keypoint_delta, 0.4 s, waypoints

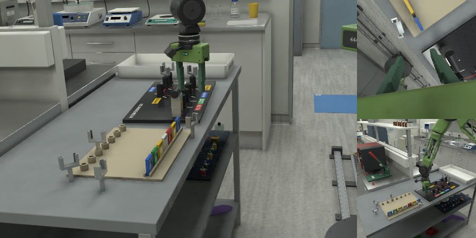R 18 410 1509, 0 100 0, -84 0 54, 62. Base. Camera 546, -2 32 95, 100 6 0

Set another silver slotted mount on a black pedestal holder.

R432500382481500481518500522 B500500500
